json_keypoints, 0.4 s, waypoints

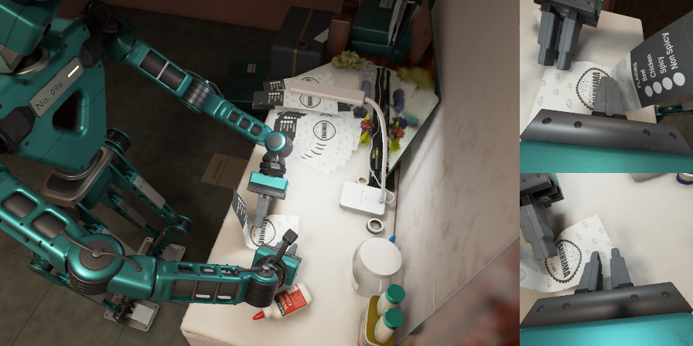R 612 -52 769, 10 77 -63, 99 -13 0, 18. L 525 -10 778, -1 -86 -50, -100 1 1, 0. Camera 668 -468 1588, -18 59 -78, 96 29 0
{"right": {"points": [599.3, -144.2, 844.7, 593.1, -49.1, 769.3, 630.6, -54.2, 769.3]}, "left": {"points": [526.7, 94.1, 838.5, 515.5, -9.5, 778.1, 535.5, -9.7, 777.9]}}

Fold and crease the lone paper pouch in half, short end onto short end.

{"right": {"points": [597.8, -142.3, 831.1, 592.1, -49.0, 753.6, 629.8, -54.5, 753.5]}, "left": {"points": [522.0, 92.0, 825.4, 510.4, -11.7, 765.2, 530.4, -11.8, 765.0]}}
